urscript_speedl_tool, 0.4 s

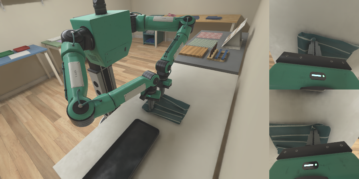R 46 584 589, 0 100 0, -92 0 38, 3. L 134 583 709, -1 100 0, 80 0 -60, 2. Base. Camera 618, -6 60 80, 100 10 0

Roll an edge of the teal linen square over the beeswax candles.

speedl(in_tool([0.001, -0.006, 0.022, 0.01, -0.01, 0.00]), a=5) # right
rq_move(209) # right
speedl(in_tool([0.000, 0.004, 0.024, -0.01, 0.01, 0.00]), a=5) # left
rq_move(209) # left
set_base([0.000, 0.000, 0.000])
